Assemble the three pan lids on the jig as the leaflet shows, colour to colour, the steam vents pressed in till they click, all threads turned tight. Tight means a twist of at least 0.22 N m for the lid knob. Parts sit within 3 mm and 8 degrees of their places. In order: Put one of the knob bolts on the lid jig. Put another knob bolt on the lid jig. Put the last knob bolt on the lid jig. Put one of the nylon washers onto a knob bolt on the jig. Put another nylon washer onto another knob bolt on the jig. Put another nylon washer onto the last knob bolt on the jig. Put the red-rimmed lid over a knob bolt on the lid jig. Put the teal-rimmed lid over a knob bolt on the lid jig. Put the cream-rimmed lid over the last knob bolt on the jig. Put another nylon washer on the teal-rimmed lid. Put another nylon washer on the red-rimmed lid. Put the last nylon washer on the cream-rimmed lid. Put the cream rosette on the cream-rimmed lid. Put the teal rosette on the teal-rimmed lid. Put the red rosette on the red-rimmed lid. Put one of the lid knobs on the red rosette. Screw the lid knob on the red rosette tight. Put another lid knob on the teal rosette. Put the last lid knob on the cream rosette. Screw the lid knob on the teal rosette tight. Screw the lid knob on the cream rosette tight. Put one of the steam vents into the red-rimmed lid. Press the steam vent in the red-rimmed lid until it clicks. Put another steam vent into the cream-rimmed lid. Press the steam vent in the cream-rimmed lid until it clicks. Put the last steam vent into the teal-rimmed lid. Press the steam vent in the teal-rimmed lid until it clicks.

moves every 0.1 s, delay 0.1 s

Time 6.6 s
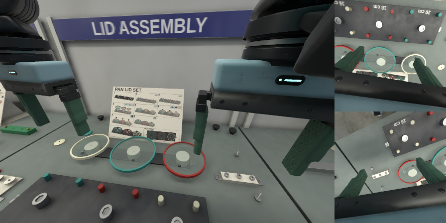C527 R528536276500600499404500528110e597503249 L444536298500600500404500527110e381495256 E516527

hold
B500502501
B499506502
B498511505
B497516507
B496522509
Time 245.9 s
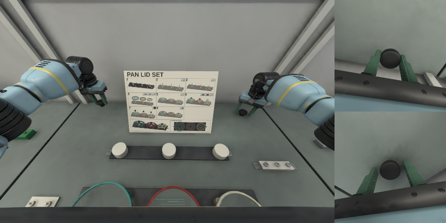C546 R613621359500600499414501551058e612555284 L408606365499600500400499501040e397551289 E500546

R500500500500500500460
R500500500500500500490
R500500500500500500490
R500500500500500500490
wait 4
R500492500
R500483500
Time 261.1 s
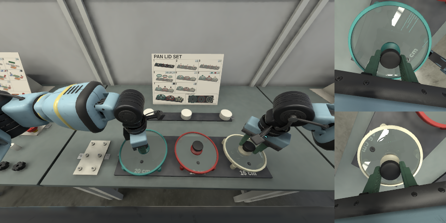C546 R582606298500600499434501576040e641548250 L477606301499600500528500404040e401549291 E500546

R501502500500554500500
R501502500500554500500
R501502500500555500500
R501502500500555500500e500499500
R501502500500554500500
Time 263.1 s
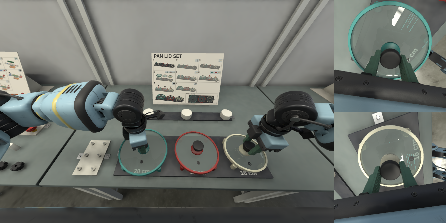C546 R582605297500600500483500401040e641548249 L477605301499600500528500404040e401548291 E500546

hold
hold
hold
R500502500499478500510 L501502500500476500510
R500502500499454500505 L501502500500453500505e499501499
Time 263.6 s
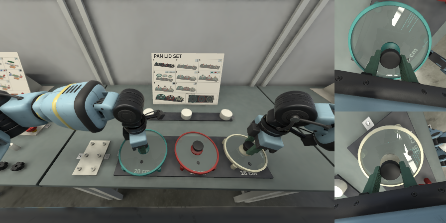C546 R582605297500600500469500405040e641548249 L477605301499600500532500405040e401548291 E500546

R501501501500445500500 L500501501500445500500
R500500500500445500500 L499499501500445500500
R500500500500445499500 L499500500500445500500
R500499501500445500500 L500500500501445500500e500501500
R500500500500445500500 L500501500500445500500
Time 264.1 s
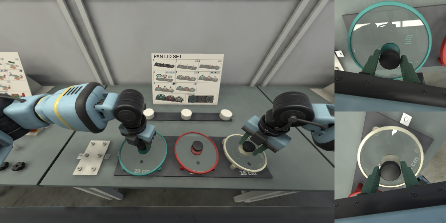C546 R582606298500600499565499424045e641549249 L477606301499600499598500478045e401551290 E500546

R500500500500445500500e500498500 L500500500500445500500
R500500500500444500500 L500500500500444501500
R500500500500445500500 L500500500500445501500
R500501500500445500500 L500501500500445500500
R500500500500445500500e500497500 L500500500500445500500e501501501
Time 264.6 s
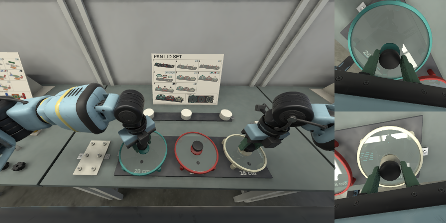C546 R582606298500600499599500517045e641549250 L476606301499600500568501573045e401552290 E500546

R500500500500445500500 L500500499500445500500
R500500500500445500500 L500500500500445500500
R500500500500445500500 L500500500500445500500
R500500500500444500500 L500500500500445500500e501502500
R500500500500445500500 L500500500500445500500
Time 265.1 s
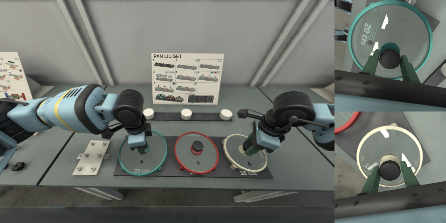C546 R582606298500600499535501594045e641548249 L476606301499600499472500596045e401554290 E500546

R500500500500445500500e500497500 L500500500500445500500
R500501500500445499500 L500500500500445500500
R500500500500445499500 L500500500500445500500
R500501499499445500500 L500501500500445500500e501502500
R500500500499445500500 L500500500500445500500
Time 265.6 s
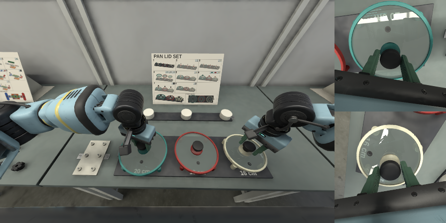C546 R582606297501600499437501578045e641548249 L476606301499600500403500525045e401556290 E500546

R500500500500445500500 L500500500500445500500
R500500500500445500500e500497500 L500500500500445500500
R500500500500445500500 L500500500500445500500
R500500500500445500500 L500500500500445500500e501503500
R500500500500444499500 L500500500500445500500
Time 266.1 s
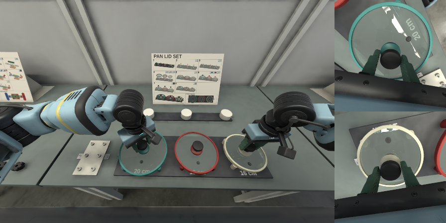C546 R582606297500600499401500486045e641547249 L477606301499600500430499429045e401558289 E500546

R500500500500452499497 L500500500500452500497
R500500500500491500500 L500500500500491500496
R500500500500532500497e500498500 L500501500500532500500e500495500
R500500500500552500500 L500500500500552500497
R500500500500556500500 L500500501500555500500
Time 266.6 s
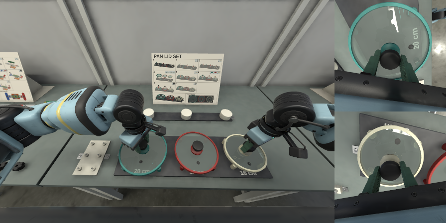C546 R582606297501600499405500469041e641548249 L477606301499600500442499419041e401559290 E500546

R500500500500555501496 L500500501500555500496
R500500501500555501509e500498500 L500500501500556500509e499494501
R500500501500556500500 L501500501500556500500
R500500500500555500500 L501500500500555500500
R501500500501555500500 L501500500500555499500
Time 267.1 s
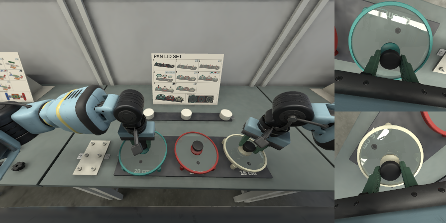C546 R582606298501600499426501567041e641548250 L477606301499600500400499509041e401556290 E500546

R501500500501556500500 L500500500500555499500e499494500
R500500500500555500500 L500500500500555500500
R500500500500555500500e500497501 L500500500500556500500
R500500500501555500500 L501500501500556500500
R500500500501556500500 L501500501500555500500
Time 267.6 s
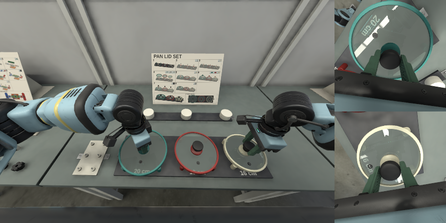C546 R582606297501600499520501598041e641548250 L476606301500600499458500591041e400554290 E500546

R501500501500556500500 L501500500500555500500e500494501
R501500501500555500500 L500500500500556500500
R500500500501555500500 L500500500500555500500
R500500500501555500500 L500500500500555499500
R500500500500555500500e500498500 L500500500500555499500e499495500
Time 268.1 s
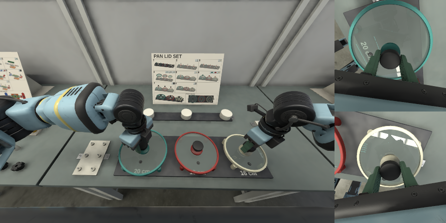C546 R582606297500600499595500532041e641548249 L477606301499600499557501582041e401552290 E500546

R500500500500555500500 L501500500500555499500
R500500500500556500500 L501500500500556500500
R500500500500556500500 L501500500500556500500
R500500500500555500500 L500500500500555499500e498496499
R500500500501555500500 L500500500500555499500
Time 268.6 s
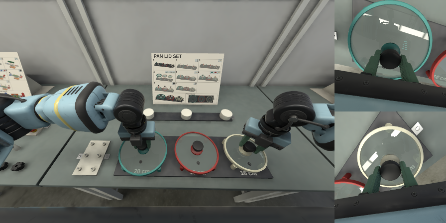C546 R582606297500600499576499434041e641549249 L476606301499600499600501493041e401551290 E500546

R500500500501555500500 L500500500500555499500
R500500500500555500500e500498501 L501500500500555500500
R500500500500555501500 L501500500500555500500
R500500500500552501500 L501500500500552499500e500495500
R501500500500533500500 L500500500500533499500
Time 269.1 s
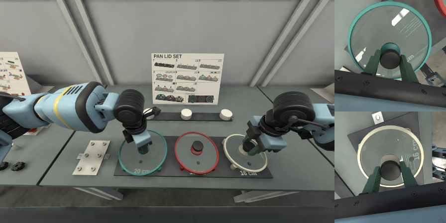C546 R582606297500600499483499402041e641548249 L477606301499600499545500411041e401549290 E500546

hold
hold
hold
R500500500500477500510 L500500501500477500510
R500500500500454500504 L500500501500454501504
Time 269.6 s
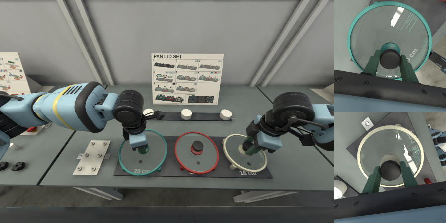C546 R582606297500600499468499405041e641549249 L477606301500600499531500405041e400549290 E500546

R500500500500446500500 L500500500500445501500
R500500501500445500500 L501500500500444500500e500501500
R500500500500444500500 L500500500500444500500
R500500500500445500500e500498500 L500500500500445500500
R500500500500445500500 L500500500500445501500
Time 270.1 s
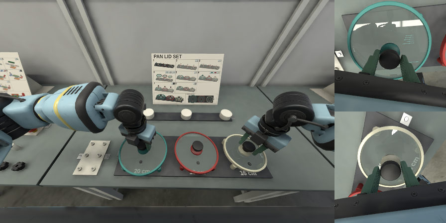C546 R582606298500600499564499424045e641549249 L477606301500600499598500478045e401550290 E500546

R500500500500445500500 L500500500500445501500
R500500500500445500500 L500500500500444500500
R500500500500445500500e500497500 L500500500500444500500e499501500
R500500500500444500500 L500500500500445501500
R500499500500445500500 L500500500500445501500
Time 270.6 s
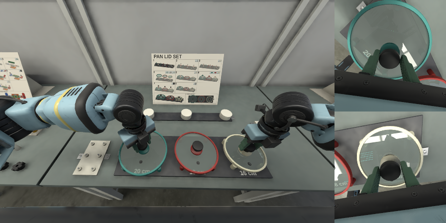C546 R582606298500600499599500517045e641548250 L477606301500600499568501573045e400552290 E500546

R500500500500445500500 L500500500500444500500
R500500500500445500500 L500500500500444500500e499502500
R500500500500445500500e500497500 L500500500500445501500
R500500500500444500500 L500500500500445501500
R500500500500445500500 L500500500500444500500
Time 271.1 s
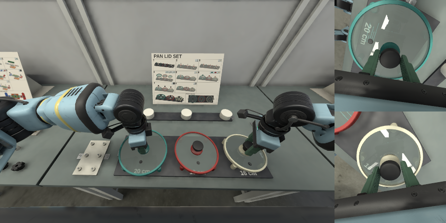C546 R582606298500600499535501593045e641548249 L477606301499600499471500596045e401553290 E500546

R500501500500445500500 L499501500500444500500
R500499500500445500500 L500500500500444500500
R500500500500445500500e500497501 L500500500500445500500e500502500
R500500500500444500500 L500500500500445500500
R500499500500445500500 L500500500500445501500
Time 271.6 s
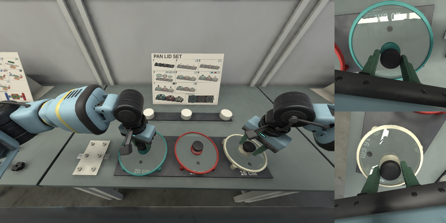C546 R582606297500600499437500578045e641547249 L477606301499600499403500523045e401555290 E500546

R500500500499445499500 L500500500500445501500
R500501500500445499500 L500500500501444500500e500502499
R500500500500445500500 L500500500500444500500
R500500500500445500500 L500500500500452500497
R500501500499445500500e500498501 L500501500500491500496
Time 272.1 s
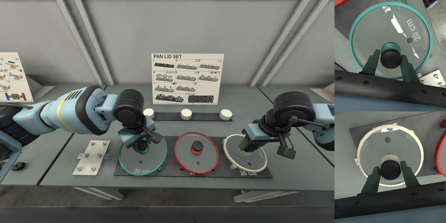C546 R582606298500600499401500485045e641548249 L477606301499600499431499428045e401557290 E500546

R500500500500452499497 L501500500500533500500
R500499500500491500500 L500500500500552500500e499494501
R500500500500533500497 L500500500500555499500
R501501500500552500500 L500500500500556499500
R501501500500555500500 L501500501500556500497
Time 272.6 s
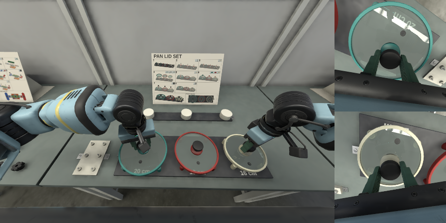C546 R582606297500600499405500470041e641547249 L476606301499600499401499485041e401556290 E500546

R501501500500555500500e500498500 L501500501500556500509e501493501
R500501500500555500500 L501500501500556500500
R500501500500555500500 L500500500500556500500
R500501500500556500500 L500500500500556500500
R501501500500556500500 L500500500500555500500e499495501
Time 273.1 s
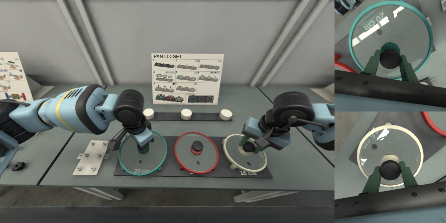C546 R582606297500600499425501567041e641548250 L476606301499600499439500579041e401554290 E500546

R501501500501555500500e500499499 L501500500500555500500
R501500500501555500500 L501500500500556500500
R500500500500555500500 L500500500500556499500
R500501501500556500500 L500500500500556499500
R500501501500556500500e500499501 L500500501500555500500
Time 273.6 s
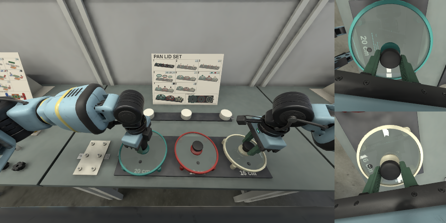C546 R582606298500600499520501598041e641548250 L476606301500600499538501593041e401553290 E500546

R500500500501555500500 L500500501500555500500e500495501
R501500500501555500500 L500500501500556500500
R501500500500555500500 L500500501500556500500
R500500501500555500500 L501501500500555500500
R500501501501555500500 L501501500500555499500e499496500
